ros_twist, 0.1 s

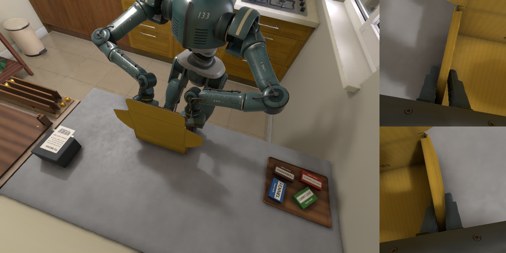R 463 -19 37, 39 8 -92, 24 -97 2, 9. L 406 217 37, 32 24 -92, 24 -96 -17, 17. Base. Camera 804 386 762, -51 -24 -83, -52 85 8

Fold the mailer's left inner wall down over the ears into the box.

right_twist: {linear: {x: 0.000, y: 0.000, z: 0.000}, angular: {x: 0.00, y: 0.00, z: 0.00}}
right_gripper: {position: 0.007}
left_twist: {linear: {x: 0.001, y: -0.003, z: 0.016}, angular: {x: -0.43, y: -0.19, z: -0.06}}
left_gripper: {position: 0.010}
cmd_vel: {linear: {x: 0.000, y: 0.000}, angular: {z: 0.00}}
